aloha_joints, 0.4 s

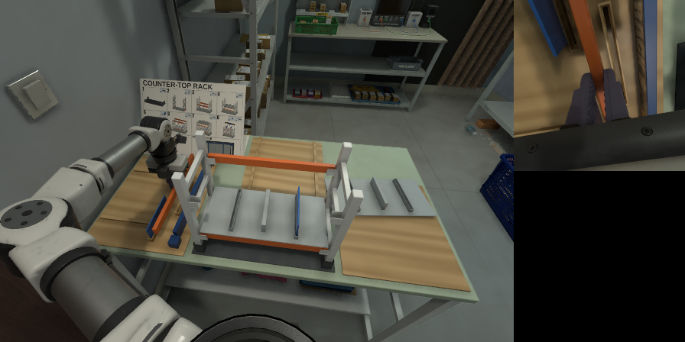R joints -61 92 102 76 86 79 -4, 797 245 871, 0 1 -100, -19 -98 -1, 11. Torso joints 674. Base. Head -2 45. Camera 252 -3 1468, 71 -3 -70, -4 -100 0
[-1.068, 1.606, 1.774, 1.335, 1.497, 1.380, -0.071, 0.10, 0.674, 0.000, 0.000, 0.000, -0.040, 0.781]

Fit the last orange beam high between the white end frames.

[-1.106, 1.739, 1.669, 1.390, 1.388, 1.502, -0.058, 0.00, 0.674, 0.000, 0.000, 0.000, -0.040, 0.783]
